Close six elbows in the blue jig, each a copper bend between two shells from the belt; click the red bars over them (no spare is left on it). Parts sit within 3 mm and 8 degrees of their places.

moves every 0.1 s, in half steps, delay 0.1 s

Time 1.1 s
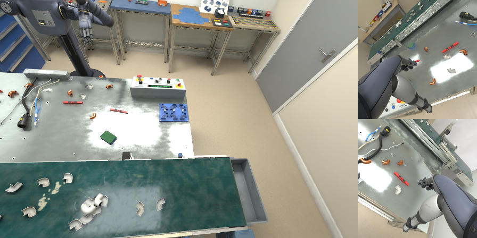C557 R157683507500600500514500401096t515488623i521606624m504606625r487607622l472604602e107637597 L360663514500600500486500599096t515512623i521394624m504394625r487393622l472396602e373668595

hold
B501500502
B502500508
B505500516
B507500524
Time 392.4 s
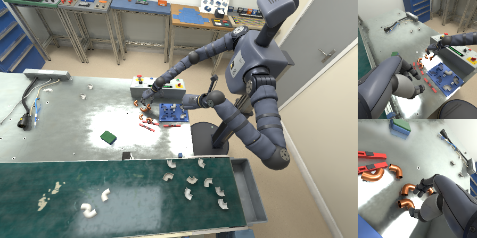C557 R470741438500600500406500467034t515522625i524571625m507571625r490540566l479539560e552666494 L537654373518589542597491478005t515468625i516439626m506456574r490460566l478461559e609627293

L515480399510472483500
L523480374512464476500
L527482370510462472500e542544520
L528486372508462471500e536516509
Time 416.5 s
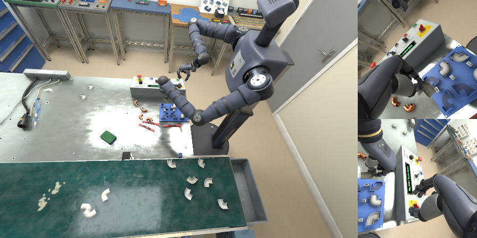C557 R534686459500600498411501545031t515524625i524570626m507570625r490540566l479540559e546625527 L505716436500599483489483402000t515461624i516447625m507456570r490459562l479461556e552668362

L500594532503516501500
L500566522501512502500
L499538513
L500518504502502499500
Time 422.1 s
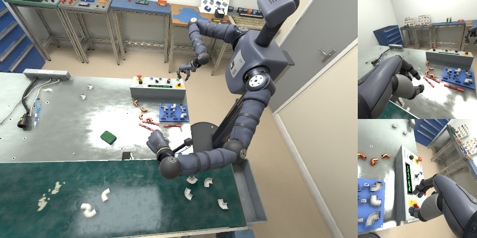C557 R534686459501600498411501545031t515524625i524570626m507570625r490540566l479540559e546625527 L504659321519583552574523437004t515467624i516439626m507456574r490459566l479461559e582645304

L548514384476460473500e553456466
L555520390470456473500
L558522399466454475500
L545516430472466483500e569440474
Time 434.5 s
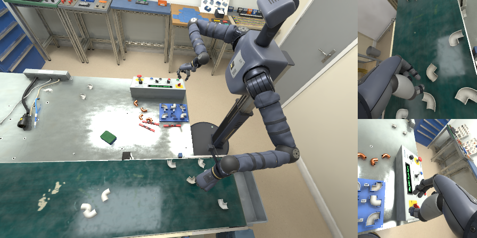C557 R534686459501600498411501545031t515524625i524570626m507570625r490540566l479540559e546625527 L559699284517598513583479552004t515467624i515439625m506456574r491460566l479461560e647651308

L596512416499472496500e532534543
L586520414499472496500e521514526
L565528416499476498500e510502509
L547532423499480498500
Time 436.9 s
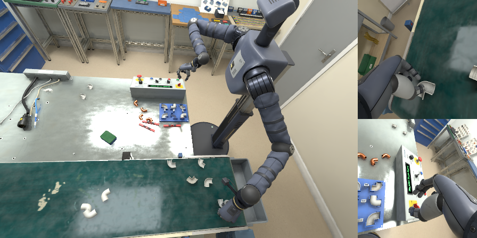C557 R534686459500600498411501545031t515524625i524570626m507570625r490540566l479540559e546625527 L584716256515597517563477575004t515467624i515439625m506456574r491460566l479461560e653661317

Lt500496500
L500502500t500496500i501504500
Lt500496500i501504500
L500502500t500496500
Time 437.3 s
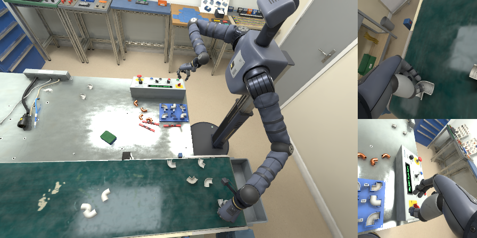C557 R534686459500600498411501545031t515524625i524570626m507570625r490540566l479540559e546625527 L584717256515597517562478575000t515464624i516442625m506456574r491460566l479461560e653662318

Lt500496500i500504500
L501496502t500496500
L499474507500504500500t500499500i500501500
L494448517500512500500t500497498i500503498m500500498r500499498l500500498
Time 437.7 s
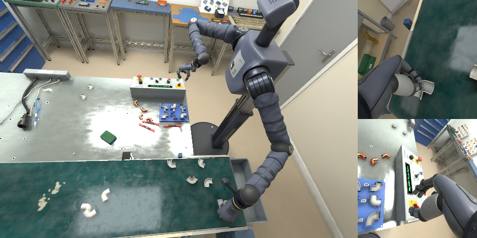C557 R534686459500600498411501545031t515524625i524570626m507570625r490540566l479540559e546625527 L584717256515597517563478575000t515460625i516445626m506456574r491460566l479461560e653662318

L480432551500530500500m500500497r500500497
L461432585501546502500t500494499i501505499m500500497l501500497
L437448595500552500500m500500497r499500497
L416468592500554500500m500500497l500499498
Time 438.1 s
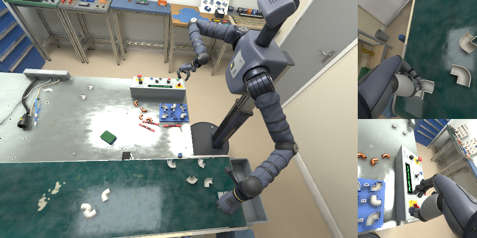C557 R534686459500600498411501545031t515524625i524570626m507570625r490540566l479540559e546625527 L579704267517598513577478560000t515460624i516446625m506456571r491460563l479461557e656658318

L401486585503554501500e456484461
L394496579503554501500e440480453
L395500583501554502500e432482454
L400500590501554504500e426480456
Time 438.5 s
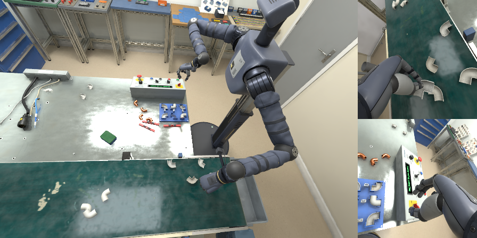C557 R534686459500600498411501545031t515524625i524570626m507570625r490540566l479540559e546625527 L559700286521598505595478524000t515459625i517446626m506456569r490460561l478460555e648654310

L403498595501554504500
L408500598501554504500
L419500593501552504500
L429500591501548504500
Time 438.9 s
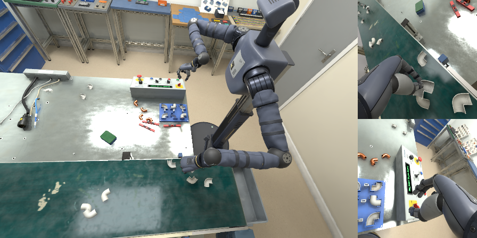C557 R534686459500600498411501545031t515524625i524570626m507570625r490540566l479540559e546625527 L537700306520598496596479483000t515459625i517446626m506456569r490460561l478460555e630648300

L442500586501542502500
L455498581503538501500e429484494
L460498577503536503500e442542517
L459500592503540503500e439580535
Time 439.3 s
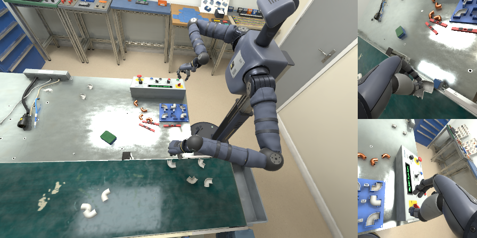C557 R534686459500600498411501545031t515524625i524570626m507570625r490540566l479540559e546625527 L525700325518598490585479452000t514459625i517446626m506456569r490460561l478460555e612640295

L459502613503548503500e424582548
L459500624501552504500t502496498r500499499
L464498629501554502500
L473498630503554501500
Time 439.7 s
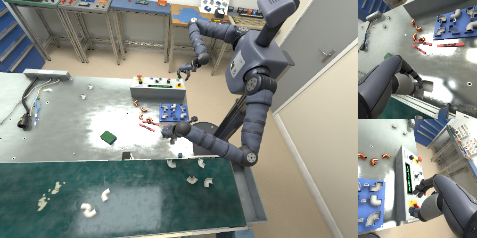C557 R534686459500600498411501545031t515524625i524570626m507570625r490540566l479540559e546625527 L516700348512598486564482425000t514459625i517446626m506456569r490459561l478460555e596657305

L483498630503554501500
L497500631503552501500
L509500630503552501500
L519504628503554501500
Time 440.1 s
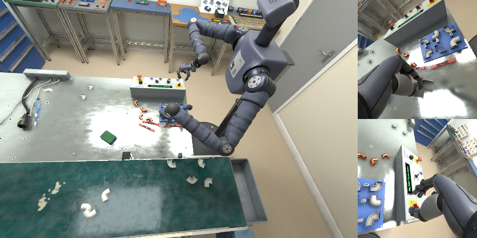C557 R534686459500600498411501545031t515524625i524570626m507570625r490540566l479540559e546625527 L511700377505599484528483406000t515459624i517446626m506456569r490459561l478460555e577665320

L527512625502554499500
L531536615502554499500
L536564600503554501500
L538590578504552500500
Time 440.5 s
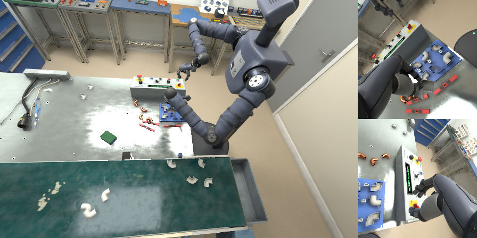C557 R534686459500600498411501545031t515524625i524570626m507570625r490540566l479540559e546625527 L516704404499599484487484402000t515459624i517446626m506456569r490459561l478460555e565670336

L537608554504552499500
L534608536502550499500
L528598527502544499500
L523576521502534499500
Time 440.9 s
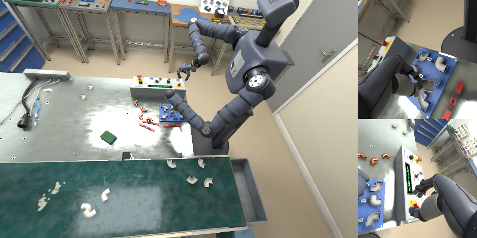C557 R534686459500600498411501545031t515524625i524570626m507570625r490540566l479540559e546625527 L524726418493599487449485415000t515459624i517446626m506456569r490459561l478460555e565676348

L514548514503522501500
L507524506501512502500
hold
L500500500
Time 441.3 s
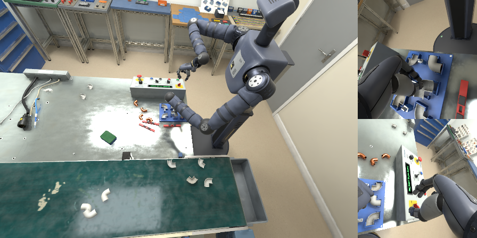C557 R534686459500600498411501545031t515524625i524570626m507570625r490540566l479540559e546625527 L527739421491599489434486426000t515459624i517446626m506456569r490459561l478460555e565678354

hold
hold
L501502502499510496500
L503508501494528491500
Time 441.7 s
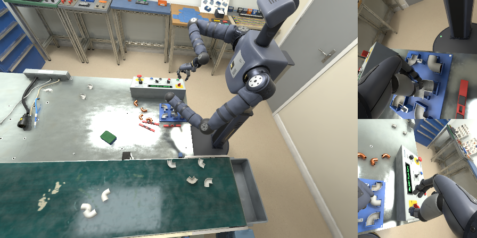C557 R534686459500600498411501545031t515524625i524570626m507570625r490540566l479540559e546625527 L527739421491599489433486427000t515459624i517446626m506456569r490459561l478460555e565678354

L503514501493528492500
L501516502
L501520502
L502522499
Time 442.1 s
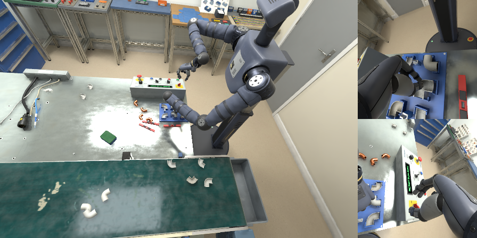C557 R534686459501600498411501545031t515524625i524570626m507570625r490540566l479540559e546625527 L528742421494599487423487438000t515459624i517446626m506456569r490459561l478460555e561677359

L502522499
L500518500
L500512500
L500508500t502496499
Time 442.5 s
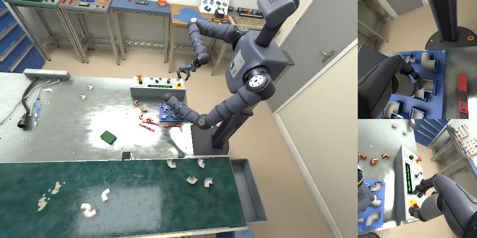C557 R534686459500600498411501545031t515524625i524570626m507570625r490540566l479540559e546625527 L528746421494599487423487438000t515459624i517446626m506456569r490459561l478460555e562678361

Lt501498499i500502499
L500502500t499500500i500499500
Lt500501500i500498500
L500500500t500503500i500497500
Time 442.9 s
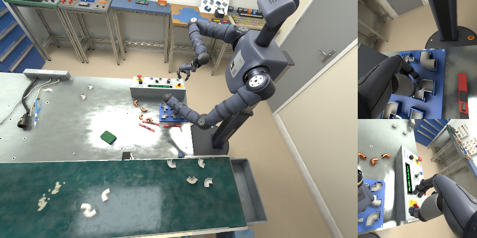C557 R534686459500600498411501545031t515524625i524570626m507570625r490540566l479540559e546625527 L528747421494599487423487438000t515460624i517446626m506456569r490459561l478460555e562678361

Lt500504500i499496500
Lt500506500i499495500m500500502r500500502l500500501
Lt500504500i499496500m500501503r500501503l500500502
Lm500501503r500501503
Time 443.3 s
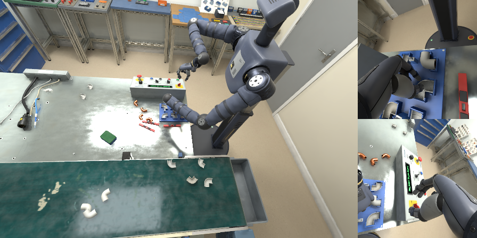C557 R534686459500600498411501545031t515524625i524570626m507570625r490540566l479540559e546625527 L528747421494599487423487438002t515466624i516441625m506456570r490459562l478460556e562678361

Lm500500502r500500502l500500502
Lm500500502r500500502
L500492500t500501500m500500502r500500502
L500480500l501500501
L499466498
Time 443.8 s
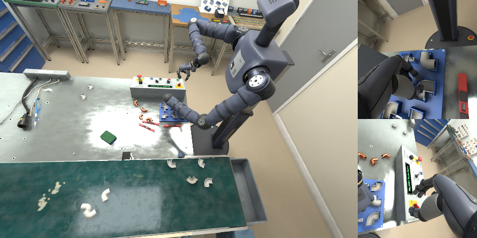C557 R534686459501600498411501545031t515524625i524570626m507570625r490540566l479540559e546625527 L528747421494599487423487438003t515467624i516440625m506457573r490460565l478460558e562678361

L499456498l501501501
L502456499
L501462502
L500474500
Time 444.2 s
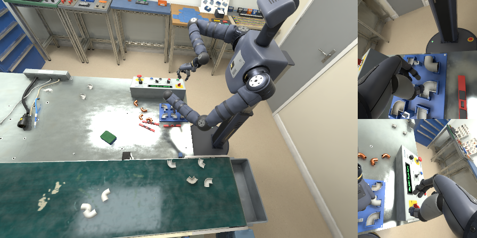C557 R534686459501600498411501545031t515524625i524570626m507570625r490540566l479540559e546625527 L528738421493599487423487438004t515467624i516439625m506457574r490460566l479461560e561677358

hold
hold
R500498500 L500498500
R502490499495500493500 L499490498498494501500
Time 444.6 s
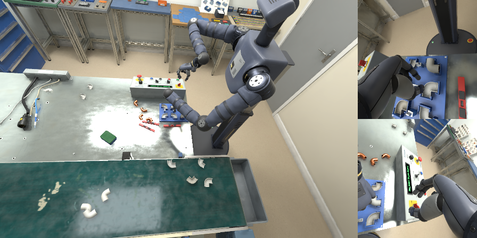C557 R534686459501600498411501545031t515524625i524570626m507570625r490540566l479540559e546625527 L528735421494599487423487438004t515467624i516439625m506457574r490460566l479461560e560676357

R502480499490502485500 L498478494496484501500
R503462501480504471500 L496458489493468503500
R504444505468504459500 L491440484488454507500
R504428511458504450500 L487426479486442508500
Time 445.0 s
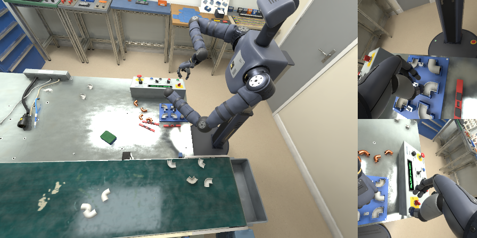C557 R535681459513599490412516546031t515524625i524570626m507570625r490540566l479540559e549623532 L527729420494598483432484428004t515467624i516439625m506457574r490460566l479461560e561676354

R497424520453502448500 L489418478488434507500
R476440548457492463500 L488416477490430506500
R455470576468482485500 L488418475490428506500
R444516585490476513500 L485420474492428507500
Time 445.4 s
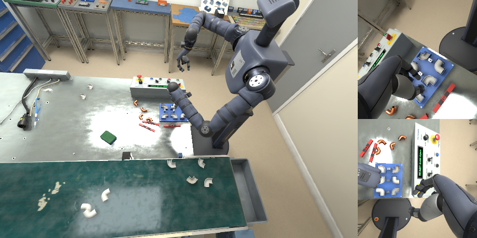C557 R534666463544581462425557533031t515524625i524570626m507570625r490540566l479540559e562620548 L525712414500596472474473407004t515467624i516439625m506457574r490460566l479461560e562673346

R441556584513472538500 L483424468495428509500
R443576577527470552500e543514526 L480432456497430508500
R447582571532470554500e539516521 L476442447499430509500
R452578563532472552500e535520516 L473460438503430512500
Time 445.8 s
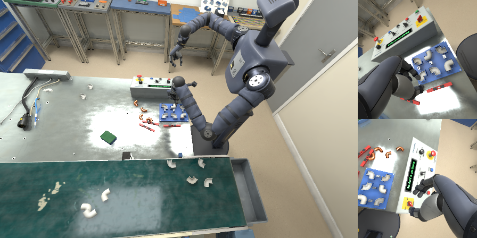C557 R521676482533591474409538518031t515524625i524570626m507570625r490540566l479540559e574623557 L521695407510595471528469409004t515467624i516439625m506457574r490460566l479461560e563671339

R461568552529476544500 L472476431505430513500e536504462
R474550536522484532500 L471490428507430512500
R485530521513490521500 L470500426508432514500
R492514507507494512500 L469508424509432518500
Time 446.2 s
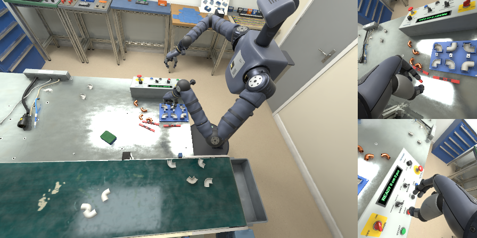C557 R511690495505600497400505505031t515524625i524570626m507570625r490540566l479540559e581627560 L515689393514597482574477436004t515467624i516439625m506457574r490460566l479461560e571671331

R498506501 L472512425510434520500
L475512432512442519500
L479512444511450517500
L487510462507464512500
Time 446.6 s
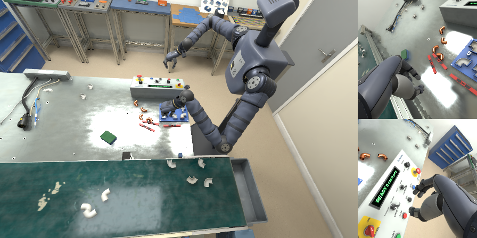C557 R510692496500600500400500502031t515524625i524570626m507570625r490540566l479540559e581628560 L509691377506600496597493479004t515467624i516439625m506457574r490460566l479461560e583673324

L491506478503480507500
L496504491501490504500
hold
L500500500
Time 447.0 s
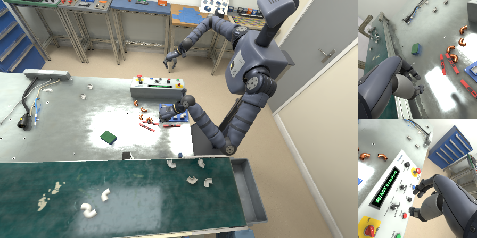C557 R510692496500600500400500502031t515524625i524570626m507570625r490540566l479540559e581628560 L506692371500600501600500497004t515467624i516439625m506457574r490460566l479461560e588675323

hold
hold
B500500505
B500500515
B500500527
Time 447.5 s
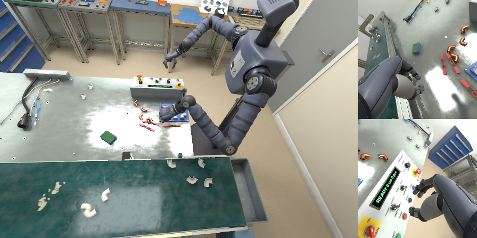C557 R509692495500600500400500501031t515524625i524570626m507570625r490540566l479540559e581628560 L507692370500600500600500499004t515467624i516439625m506457574r490460566l479461560e589675323

B500500538
R499498496 L500500496 B500500547
B500500555
B500500562
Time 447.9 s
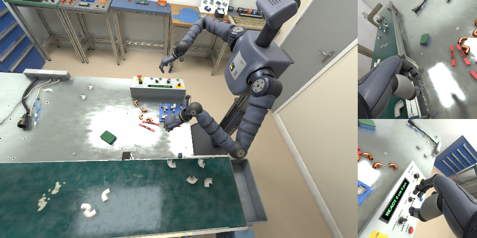C557 R501692479500600500401500489031t515524625i524570626m507570625r490540566l479540559e567628553 L515692354500600500599500511004t515467624i516439625m506457574r490460566l479461560e601675318

R501500497 L502500499 B500500568
B500500573
B500500576
L502500499 B499500577
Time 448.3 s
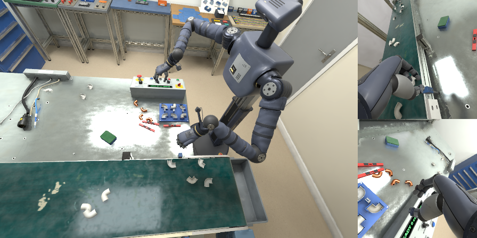C557 R494692449500600500405500468031t515524625i524570626m507570625r490540566l479540559e542628537 L534692331500600500595500532004t515467624i516439625m506457574r490460566l479461560e624675314

L502500499 B499500577
B500500576
B500500572
B500500567
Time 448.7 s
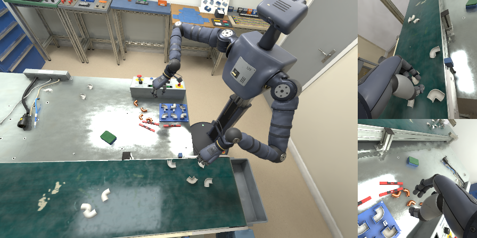C557 R494692416500600500415500447031t515524625i524570626m507570625r490540566l479540559e520628512 L560692310500600501585500553004t515467624i516439625m506457574r490460566l479461560e652675315

B500500561
B500500554
B499500545
R499500503 L499500503 B499500535
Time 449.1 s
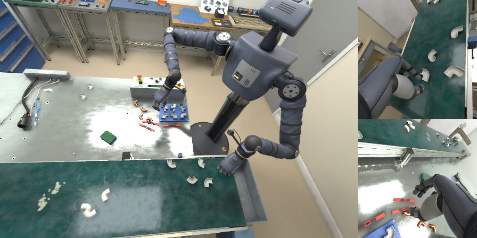C557 R498692391500600500426500432031t515524625i524570626m507570625r490540566l479540559e506628489 L583692299500600501574500568004t515467624i516439625m506457574r490460566l479461560e674675321

B500500525
B500500514
R497500503 L496500500
L496498501
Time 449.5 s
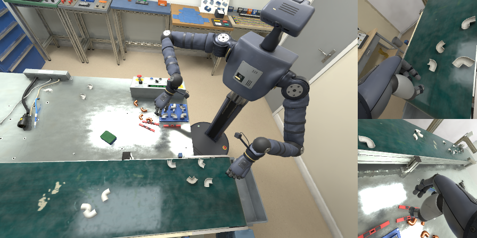C557 R501692382500600500431500428031t515524625i524570626m507570625r490540566l479540559e502628479 L592692296500600501569500572004t515467624i516439625m506457574r490460566l479461560e683675325

L499498503
hold
R502500499
hold
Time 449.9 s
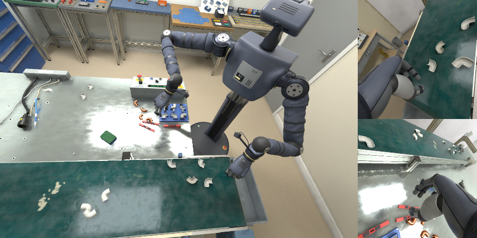C557 R501692383500600500431500428031t515524625i524570626m507570625r490540566l479540559e502628479 L591692297500600500569500572004t515467624i516439625m506457574r490460566l479461560e682675325

hold
hold
R489498509499500498500t500498500i500501500m500501500 L498500501504494500500
R473496518497500497500 L497500499510486498500
R448494532493500494500 L494498500518474497500
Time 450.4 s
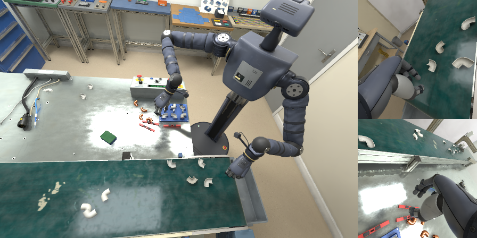C557 R500692384500600500431500428032t515524625i524570626m507570625r490540566l479540559e502628481 L591692297500600502568499574004t515467624i516439625m506457574r490460566l479461560e681675325

R427492544493500492500 L489498500527462498500
R407490559492502490500 L485500500533450495500
R397490565491502489500 L482502499536442492500
R394494569492504490500 L478500498532440489500
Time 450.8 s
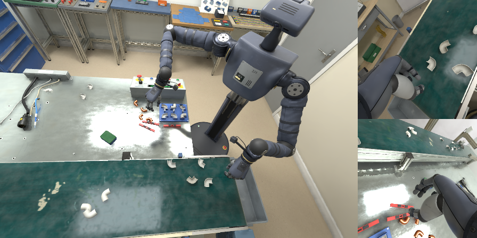C557 R485690393506600495431500428034t515522625i524571626m507571625r490540566l479540559e506624492 L589692297499598521545482588004t515467624i516439625m506457574r490460566l479461560e670678325

R395502570493506492500 L474500500530438488500e423492492
R404524573495508493500 L463500500527438487500e445460460
R418546574498512494500 L454502497522436485500e460426432
R437570573503516497500 L445506486513434480500e450416434
